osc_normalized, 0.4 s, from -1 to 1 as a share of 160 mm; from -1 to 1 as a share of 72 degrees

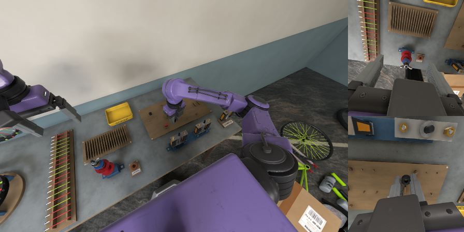R 420 -188 106, 0 1 -100, -27 96 1, 20. L 443 201 312, 0 0 -100, 0 -100 0, 94. Base. Head -27 55. Camera 115 -33 619, 52 -26 -82, -45 -89 0

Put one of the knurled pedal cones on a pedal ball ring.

[-0.352, 0.080, 0.246, -0.003, -0.005, 0.568, 0.77, 0.000, 0.000, 0.000, 0.000, 0.000, 0.000, -1.00, 0.000, 0.000, 0.000, 0.000, 0.000]
